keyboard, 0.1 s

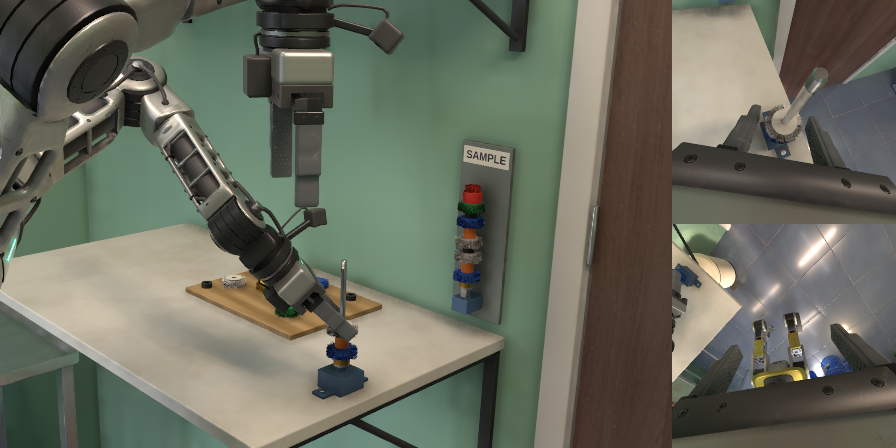R -36 175 781, 0 100 0, 24 0 -97, 110. L 19 460 1127, 69 71 16, 24 0 -97, 56. Base. Camera 1402, 1 27 96, 100 -3 0

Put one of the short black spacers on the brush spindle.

L> a14 r1 s3
